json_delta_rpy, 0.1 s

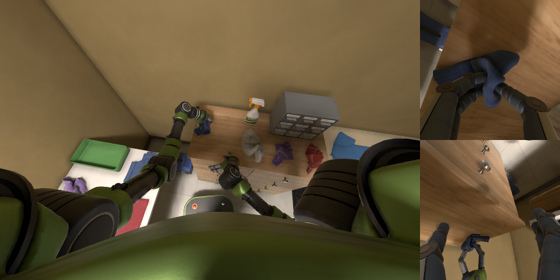R 354 -88 238, 44 29 -85, -60 80 -3, 126, tips 0 -75 145, 12 74 146, -12 74 147. L 619 -18 206, 3 -23 -97, 15 -96 23, 7, tips 0 13 145, 12 -12 146, -12 -10 147. Base. Camera 96 -6 1015, 45 -4 -89, -8 -100 0

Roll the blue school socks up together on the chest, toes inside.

{"left": {"position": {"x": 0.1, "y": 2.0, "z": -0.4}, "rotation": {"roll": -3.0, "pitch": -0.6, "yaw": 0.0}, "grip": 0.00}}
